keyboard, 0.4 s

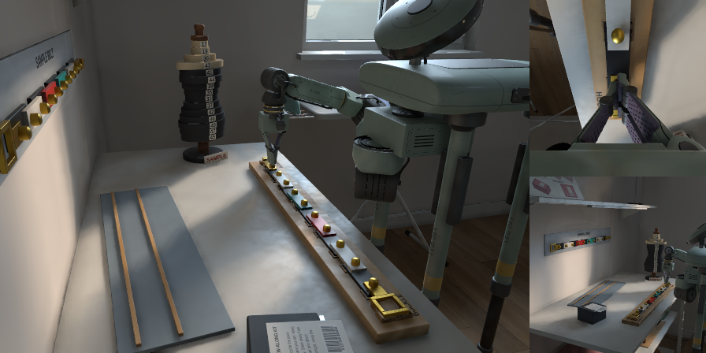R 33 447 1296, 0 100 -1, -96 0 -27, 0. Base. Camera 514, 1 37 93, 100 -2 0

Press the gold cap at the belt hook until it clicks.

> d1 r1 z27
